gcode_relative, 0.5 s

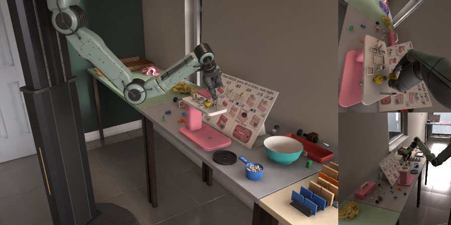R 572 385 1050, 25 10 -96, -36 93 0, 10, tips 20 36 149, 21 77 150, 9 54 75, -13 52 67. Base. Camera 1115 -917 1549, -48 79 -39, 86 51 -3

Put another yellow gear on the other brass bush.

G91 G1 X0.0 Y0.7 Z-12.4 A0.0 B0.0 C0.0 S0.0
